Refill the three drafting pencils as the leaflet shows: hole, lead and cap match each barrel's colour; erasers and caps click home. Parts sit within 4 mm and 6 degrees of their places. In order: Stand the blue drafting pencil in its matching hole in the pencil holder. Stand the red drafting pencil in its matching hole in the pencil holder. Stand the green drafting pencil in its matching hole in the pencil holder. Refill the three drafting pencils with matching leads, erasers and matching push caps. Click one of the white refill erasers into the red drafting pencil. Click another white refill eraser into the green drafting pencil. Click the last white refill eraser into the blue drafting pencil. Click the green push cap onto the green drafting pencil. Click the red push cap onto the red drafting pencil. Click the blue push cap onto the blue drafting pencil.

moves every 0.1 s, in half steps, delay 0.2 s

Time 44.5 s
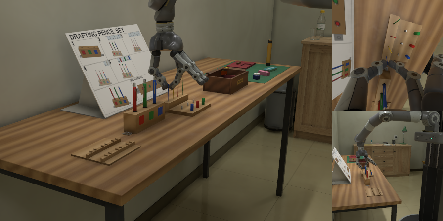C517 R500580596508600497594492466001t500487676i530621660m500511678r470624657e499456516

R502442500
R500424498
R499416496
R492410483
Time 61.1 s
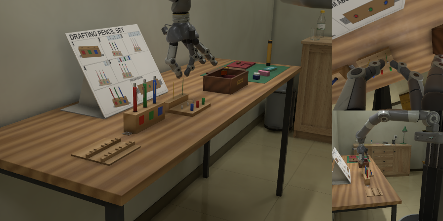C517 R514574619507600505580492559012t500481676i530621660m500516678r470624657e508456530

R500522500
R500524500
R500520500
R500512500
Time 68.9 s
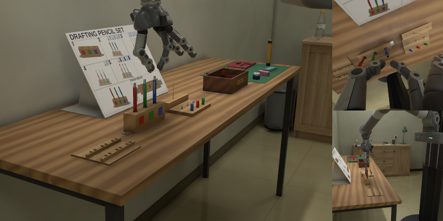C517 R495560574506600505581492559012t500482676i530621660m500517679r470624657e493434490

R572576595497500505500
R572586595497500505500
R571588591497500505500
R565580582499500504500
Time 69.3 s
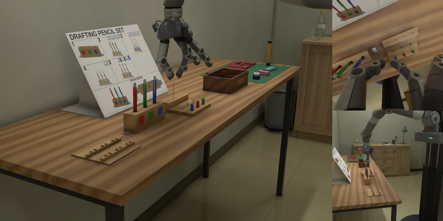C517 R511576595503600501581497559012t500482676i530621660m500517679r470624657e500447516

R552566569501500506500
R532542544501500504500
R517522521
R504508507
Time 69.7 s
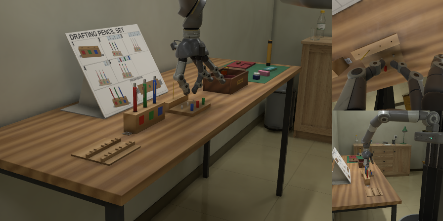C517 R522590610501600499581500559012t500482676i530621660m500517679r470624657e511461533

hold
hold
hold
hold
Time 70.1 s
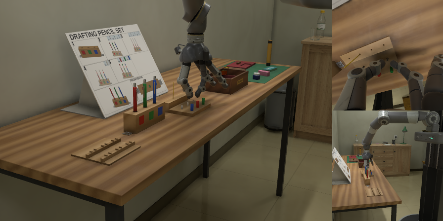C517 R523591611500600500581500559012t500482676i530621660m500517679r470624657e511462534

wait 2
R500502500
R500506500
R500512500
R500516500
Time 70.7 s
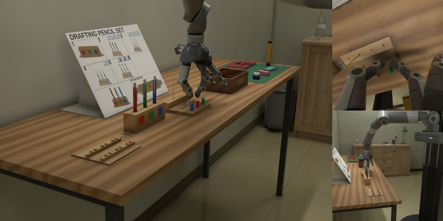C517 R523592611500600500581500559012t500482676i530621660m500517679r470624657e511463534

R500516500
R500514500500500502500
R500510500
R502506500
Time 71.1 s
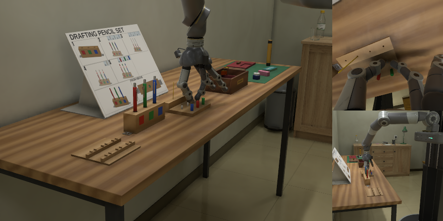C517 R523595611500600500581500559012t500482676i530621660m500517679r470624657e512465535

Rt500499500
R500504500
hold
Rt500499500
R500502500t500504500i500503497m500495500
Rt500505500m500494500
R500500500
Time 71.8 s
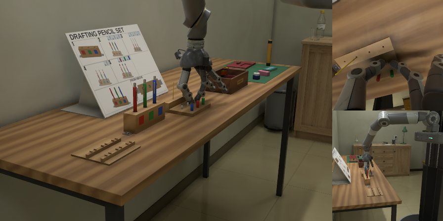C517 R523596612500600500581500559012t500482676i530621660m500517678r470624657e512466535

Rt500505500m500494500
Rt500501500m500499500
Rt500503498i500503497m500494497r500498502
Rt500504498i500499501m500492496r500493506
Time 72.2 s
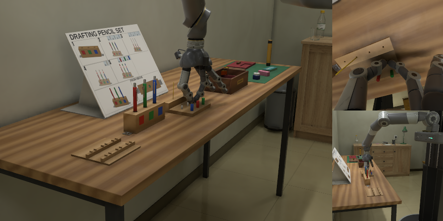C517 R523596612500600500581500559002t500486676i530620661m500511679r470624657e512466535

R500496500i500496503r500493506
R500488498t500505498i500495504r500492506
R497468495i500495504r500492506
R491446488i500494504r500492506
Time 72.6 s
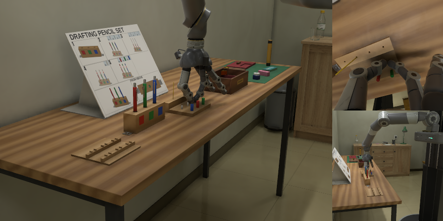C517 R523595612500600500581500559001t500486676i530617664m500510678r470618662e512465535

R477428468500502500500i500496503r500492505
R461418443r500492505
R447414423500502498500i500497502
R438414413i500499500r500494503
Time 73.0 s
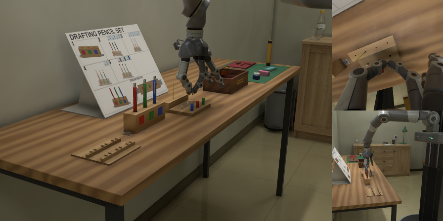C517 R520583606499600500581500558001t500486676i530612668m500510678r470608669e506451526

R435420408498502498500
R435432408i500498501r500496502
R435454408498502498500i500494503
R435474408498504498500e479470412
